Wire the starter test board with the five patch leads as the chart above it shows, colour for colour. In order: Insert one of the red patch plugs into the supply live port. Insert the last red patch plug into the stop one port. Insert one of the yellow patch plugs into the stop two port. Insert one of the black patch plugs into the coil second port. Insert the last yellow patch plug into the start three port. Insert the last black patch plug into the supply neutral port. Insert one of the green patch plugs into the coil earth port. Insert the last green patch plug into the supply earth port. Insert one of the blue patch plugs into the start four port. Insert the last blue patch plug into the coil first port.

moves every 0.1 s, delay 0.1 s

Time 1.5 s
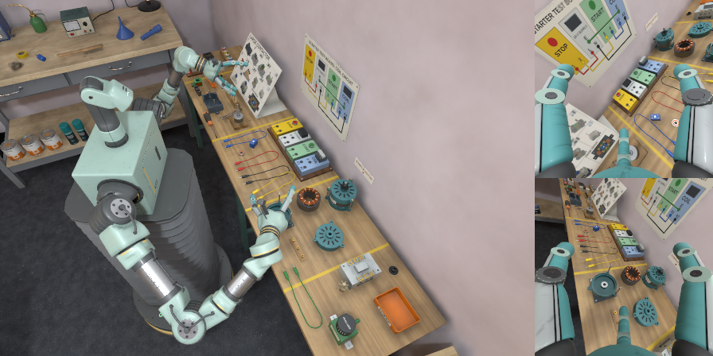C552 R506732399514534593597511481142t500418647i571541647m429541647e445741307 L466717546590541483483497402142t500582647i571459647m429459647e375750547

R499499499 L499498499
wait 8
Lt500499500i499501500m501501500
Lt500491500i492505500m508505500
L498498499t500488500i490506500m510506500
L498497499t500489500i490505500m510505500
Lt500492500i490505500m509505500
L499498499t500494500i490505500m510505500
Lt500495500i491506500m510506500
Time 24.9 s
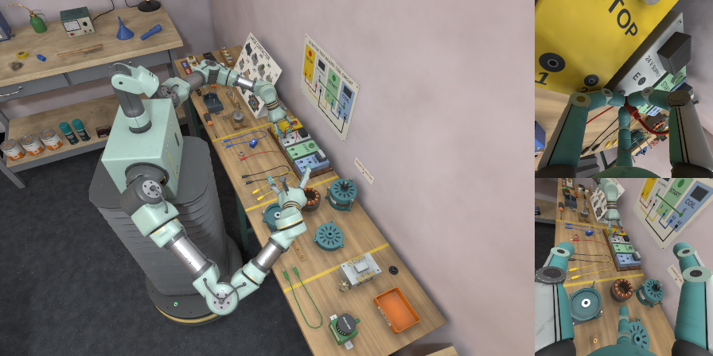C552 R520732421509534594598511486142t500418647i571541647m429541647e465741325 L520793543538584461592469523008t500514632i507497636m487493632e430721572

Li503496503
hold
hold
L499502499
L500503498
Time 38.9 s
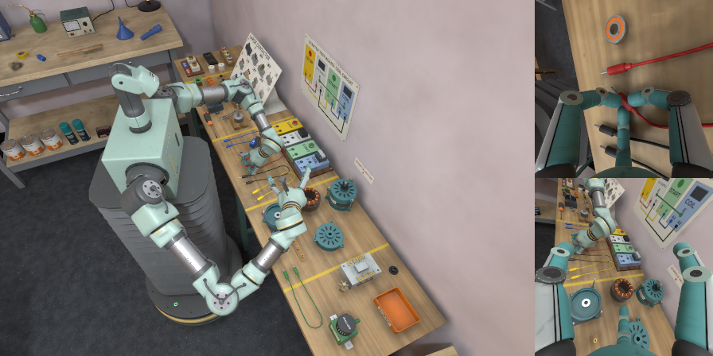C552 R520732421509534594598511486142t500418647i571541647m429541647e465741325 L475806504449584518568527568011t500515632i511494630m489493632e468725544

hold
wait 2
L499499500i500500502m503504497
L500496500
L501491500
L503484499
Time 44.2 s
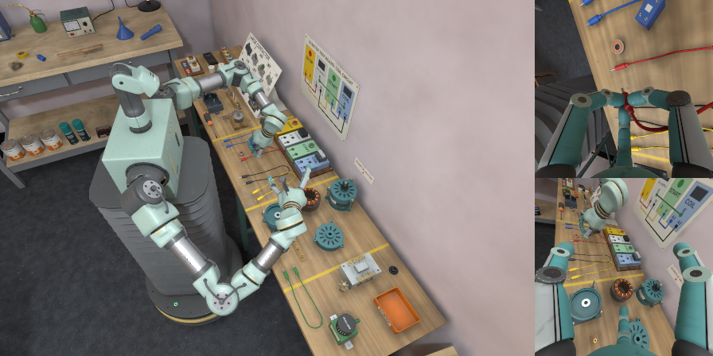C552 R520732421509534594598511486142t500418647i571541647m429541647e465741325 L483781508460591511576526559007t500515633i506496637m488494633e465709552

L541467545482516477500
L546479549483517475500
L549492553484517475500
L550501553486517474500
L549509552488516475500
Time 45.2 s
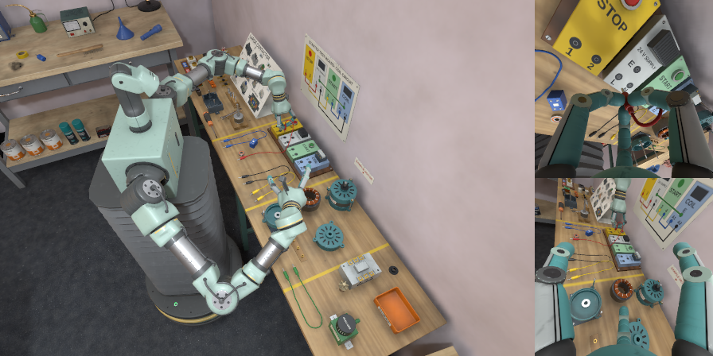C552 R520732421509534593598511486142t500418647i571541647m429541647e465741325 L519781543518596478598486517007t500515633i506496637m488494633e441708570

L499515498
L499506498
hold
hold
hold
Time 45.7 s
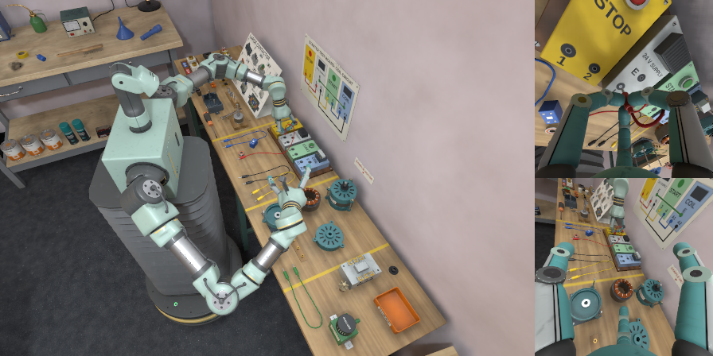C552 R520732421509534594598511486142t500418647i571541647m429541647e465741325 L520787543518596478597485517007t500515633i506496637m488494633e442712569

hold
hold
L499498498
hold
hold
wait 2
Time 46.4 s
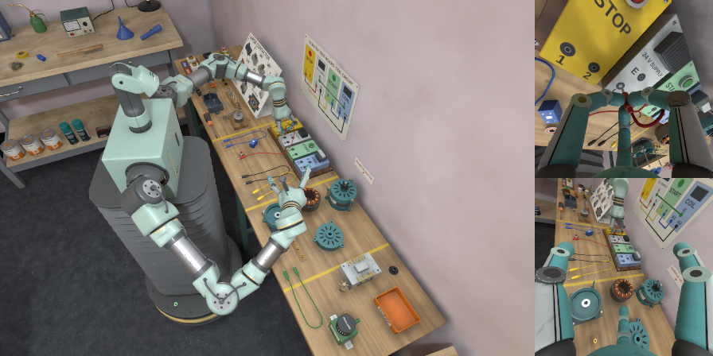C552 R520732421509534594598511486142t500418647i571541647m429541647e465741325 L520787543518596478597485517007t500515633i506496637m488494633e442712569

hold
L498500499
L498502500501500500500
L498503500
L498504500
L498503499
L499503499
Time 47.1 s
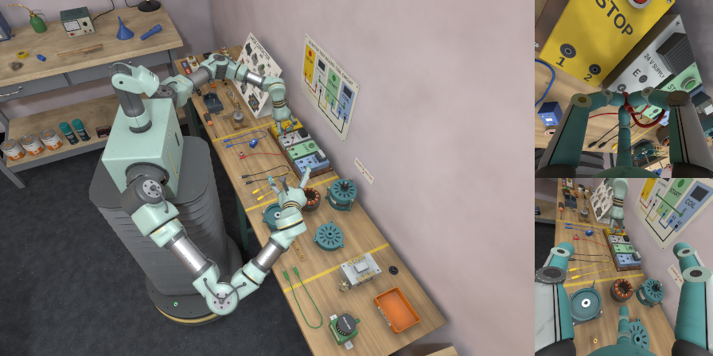C552 R520732421509534594598511486142t500418647i571541647m429541647e465741325 L519789543518596479597485517007t500515633i506496637m488494633e442712569

L499503499
L499503499
L499503500
L500502500
L499502500
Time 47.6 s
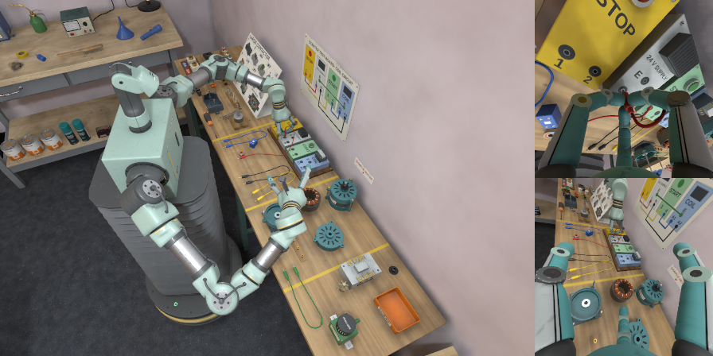C552 R520732421509534594598511486142t500418647i571541647m429541647e465741325 L519790543518596479597485517007t500515633i506496637m488494633e442713569

L498502500
L497502499
L497503498
L499503498
L500503498
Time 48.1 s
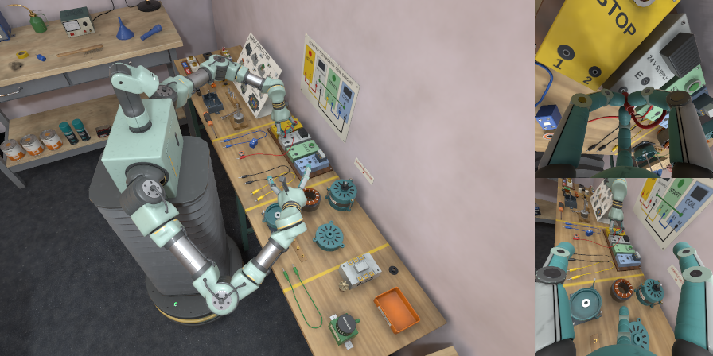C552 R520732421509534594598511486142t500418647i571541647m429541647e465741325 L519791543519596479597485517007t500515632i506496637m488494633e442713569

L500503499
L499502500
L498502500
hold
hold
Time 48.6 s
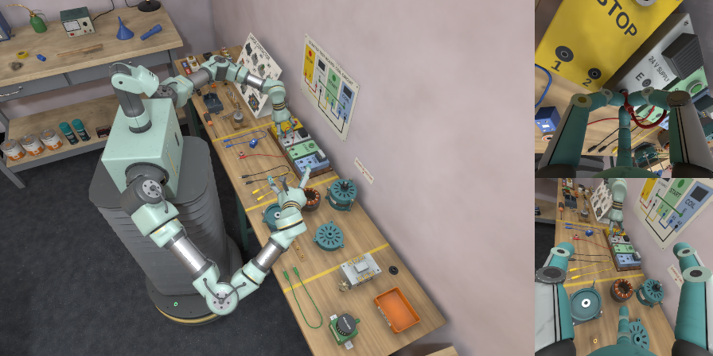C552 R520732421509534594598511486142t500418647i571541647m429541647e465741325 L519792543518596479597485517008t500515632i506496638m488494633e442714569

hold
Lt500494496i503499503m507507494
Lt500501500i499500500m501500500
Lt500502500i501499500m499499500
Lt500503500i502499499m497499500
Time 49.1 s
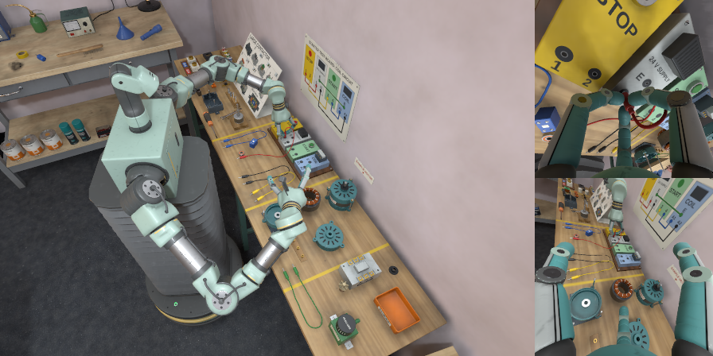C552 R520732421509534594598511486142t500418647i571541647m429541647e465741325 L519792543518596479597485517009t500516632i507496638m488494633e442714569

Lt500504500i504498499m496498500
Lt500507501i509495498m493496500
Lt500505500i511494497m496497500
Lt500501500i508496497m499499500
Lt500497500i504498498m501500500
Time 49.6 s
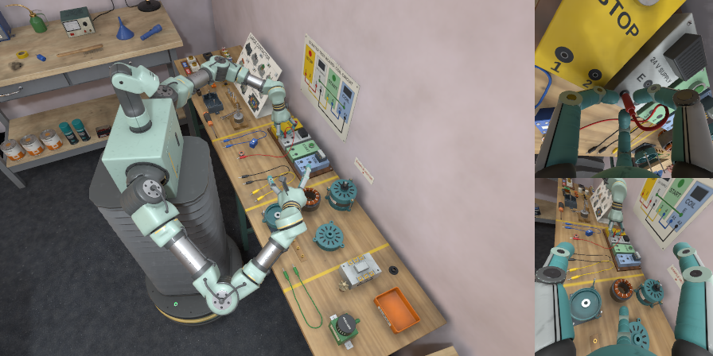C552 R520732421509534594598511486142t500418647i571541647m429541647e465741325 L519793543518596479597485517025t500523633i516491635m481490633e442714568

Lt500497500i501500498
L500497499i500500499
L500495499502500501500
L501492498504500503500
L502490496506500506500
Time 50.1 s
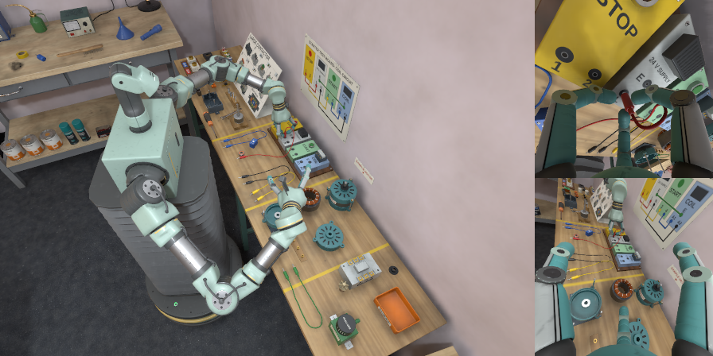C552 R520732421509534594598511486142t500418647i571541647m429541647e465741325 L520792543518596480598486517024t500520633i517490633m482491632e442714568

L502489495507501507500
L503489495507501506500
L501492497506500504500
hold
L498497499501500501500
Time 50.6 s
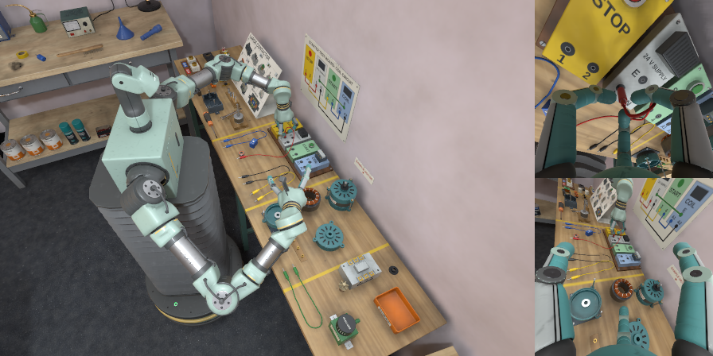C552 R521732421509534594598511486142t500418647i571541647m429541647e465741325 L521788542510599489598492515024t500520633i517490633m483491632e448711566

hold
hold
hold
Lt500496500i496502500m504502500
Lt500495500i495503500
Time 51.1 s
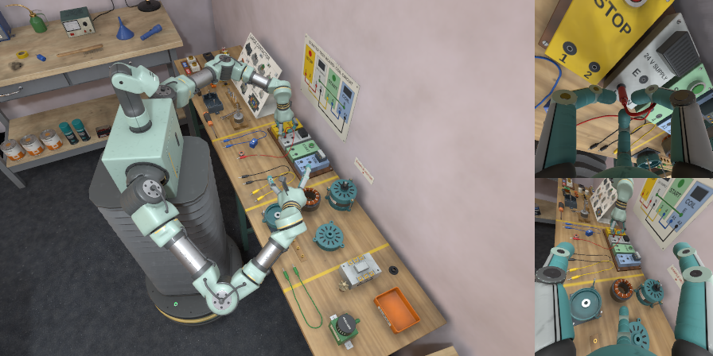C552 R520732421509534594598511486142t500418647i571541647m429541647e465741325 L520788542509599489599493515024t500520633i517490633m483491633e449710565

Lm505502500
Lt500496500i495503500m505502500
Lt500496500i495503500m504502500
Lt500496500i495503500m504503500
Lt500496500i497502499m504503500
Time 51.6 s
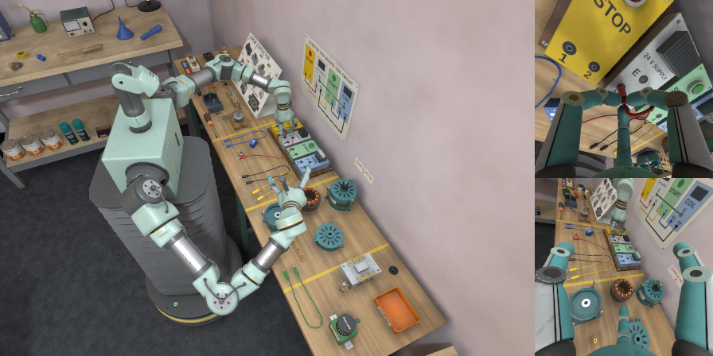C552 R520732421509534594598511486142t500418647i571541647m429541647e465741325 L520788542509599489599493515007t500512633i510494634m490494633e449710565

Lt500501500i500500499m504503500
Lt500496497i493504495m505503496
Lt500489492i484509487m514508488
Lt500485489i479512482m518510483
hold
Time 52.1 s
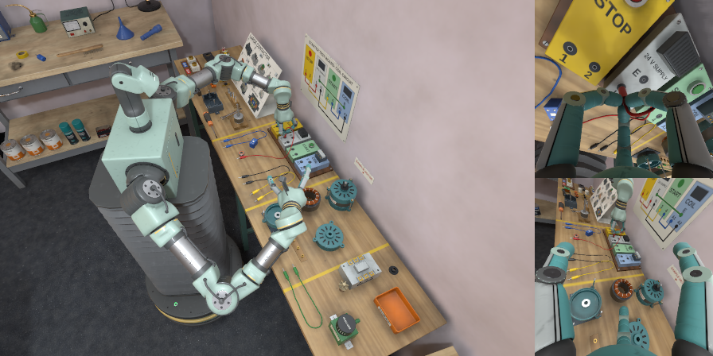C552 R520732421509534594598511486142t500418647i571541647m429541647e465741325 L520788542509599489599493515004t500510632i510494633m493496632e449710565

Lt500485489i478513480m519511482
Lt500483487i476514476m520512479
L500499498t500482485i474515473m522513476
L500502498
L500506498500500500500
L500510498
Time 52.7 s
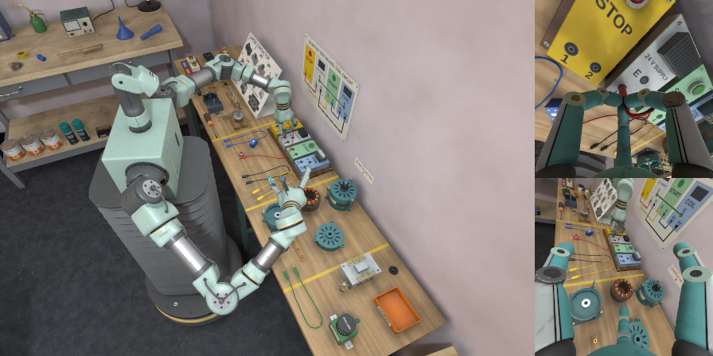C552 R520732421509534594598511486142t500418647i571541647m429541647e465741325 L520788542509599489599493515004t500510632i510494633m493495632e449710565

L500514498
L500516498
L501518498
hold
hold
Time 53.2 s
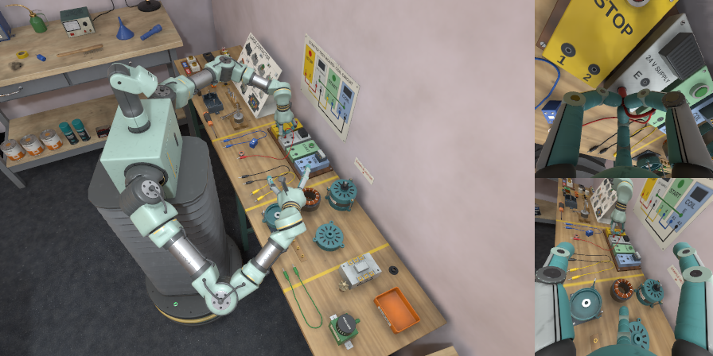C552 R520732421509534594598511486142t500418647i571541647m429541647e465741325 L520790542509599490599492515004t500509631i510494633m492495631e450712565

hold
hold
L499510499t500485490i476515477m520513482
L499506499t500495496i487508488m509507492
L499502499t500507501i502500497m495499500
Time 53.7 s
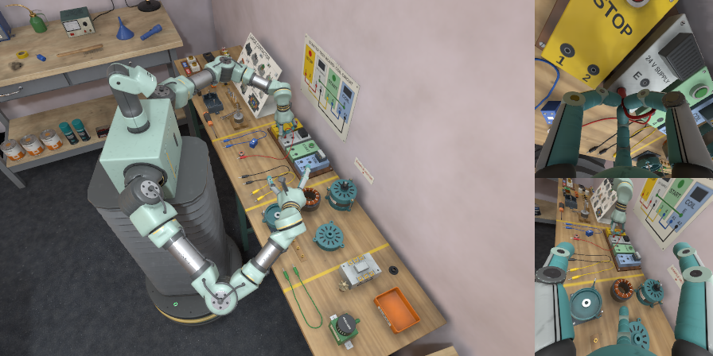C552 R520732420509534594598511486142t500418647i571541647m429541647e465741326 L521790542509599490599492515004t500509630i510493633m492494630e450712564

L500499499t500512503i507496500m490495503
L500497499t500513504i509495501m488495504
L499494499t500507502m491495503
L497485499500499500500t500501501i503499501m497498501
L497474499t500499500
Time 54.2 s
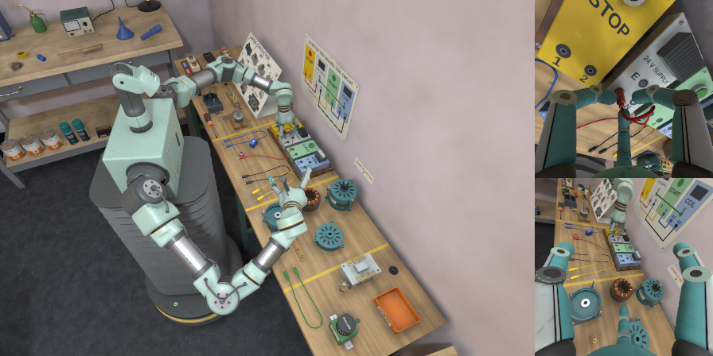C552 R521733421509534593598511486142t500418647i571541647m429541647e465741325 L521791542508599489599493515026t500522633i518489633m482490633e450712565

L496459498501496503500i499501500m501501500
L494447495501493507500
L487440490503485514500
L478443484505479520500
L465469475508475524500
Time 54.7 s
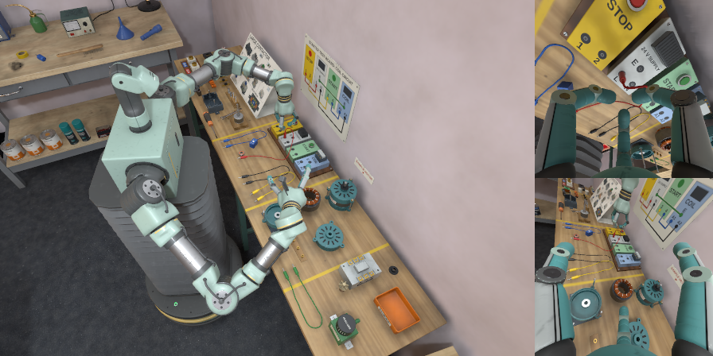C552 R520732421509534594598511486142t500418647i571541647m429541647e465741325 L519774541503600491597500523025t500521633i518490633m482490633e450703566

L455499469510474525500
L446526464512474525500
L443538463513475524500
L442543463514476523500
L444544465515477521500
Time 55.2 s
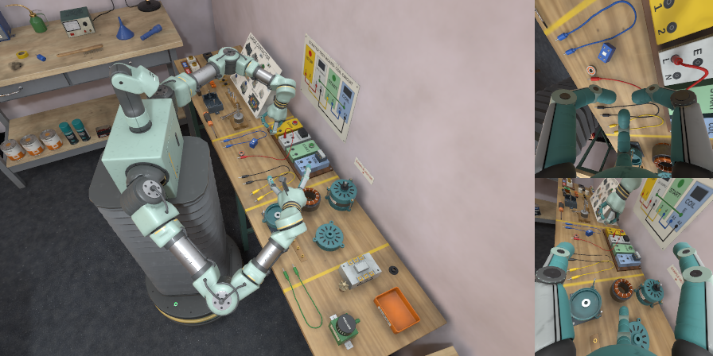C552 R520732421509534594598511486142t500418647i571541647m429541647e465741325 L500773529470595500577525559025t500521633i518490633m482490633e456701561

L450544473513482517500
L458542483510487512500
L469535493506492507500
L479526498504496504500
L489514500
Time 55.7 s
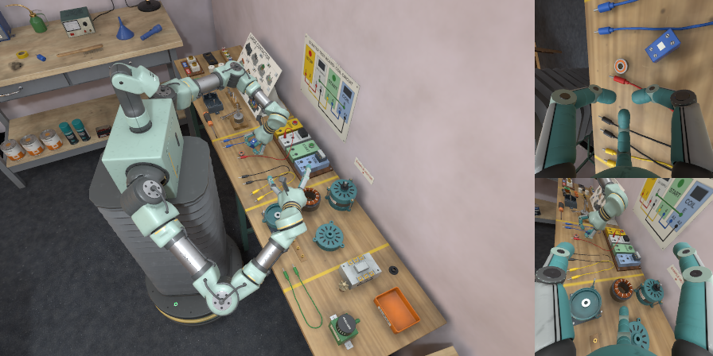C552 R521732421509534594598511486142t500418647i571541647m429541647e465741325 L479791519447585506553528580025t500521633i518490633m482490633e459714557

hold
hold
hold
L499499500
hold
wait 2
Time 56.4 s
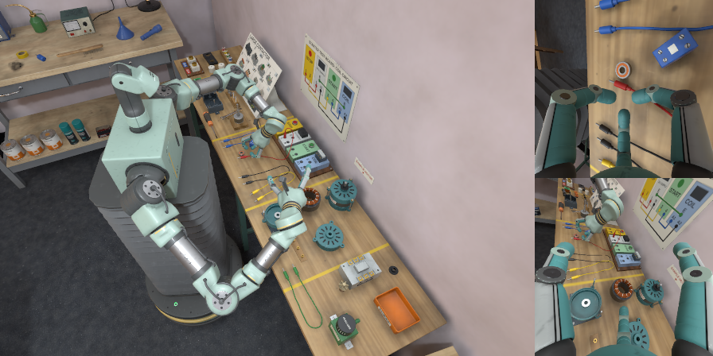C552 R520732421509534594598511486142t500418647i571541647m429541647e465741325 L476795519446584506551527581025t500521633i518490633m482490633e459717557

L499499501
hold
L499499501500499500500
hold
hold
L492505499500499500500
